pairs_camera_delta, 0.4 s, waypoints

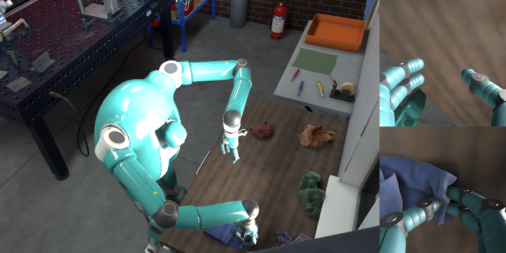R 224 465 1341, 5 72 70, 90 26 -34, 0, tips 0 -8 143, 12 9 145, -12 9 145. L 183 133 1500, 4 71 70, 42 62 -66, 49, tips 0 34 145, 12 -33 147, -12 -33 147. Base. Camera 2078, -4 -71 -70

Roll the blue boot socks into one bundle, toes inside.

R: position x=-3 y=-11 z=-9 rotation rx=-1.4 ry=+2.0 rz=-2.0 thumb thumb_x=+0 thumb_y=+17 thumb_z=-9 index index_x=+0 index_y=-14 index_z=-6 middle middle_x=+0 middle_y=-14 middle_z=-6 | L: position x=+0 y=+0 z=+0 grip=+1 thumb thumb_x=+0 thumb_y=+0 thumb_z=+0 index index_x=+0 index_y=+1 index_z=+0 middle middle_x=+0 middle_y=-1 middle_z=+0 | base forward=+0 left=+0 turn_left=+0.0
